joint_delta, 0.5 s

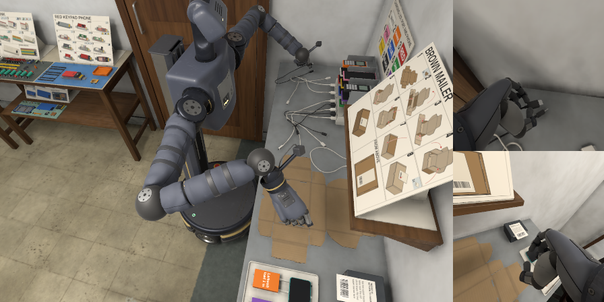R joints 64 84 -50 123 -119 80 -91, 500 -398 1048, 24 24 -94, 71 -71 0, 13, tips 17 28 106, 17 67 108, 6 43 74, -10 40 66, -22 39 60. L joints 78 92 -112 99 -144 75 -13, 366 690 826, 42 32 -85, 60 -80 0, 4, tips 18 -33 107, 19 -59 108, 6 -44 63, -10 -42 57, -22 -41 52. Torso joints 664. Base. Camera 471 -806 1804, -27 58 -77, 93 35 -6

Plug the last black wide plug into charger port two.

R500500500500500500500501t500499500i500501499m500500500r500500500l500500500 L502461543594476534433496t500491495i501509495m500500500r500498499l500499499 B500500500
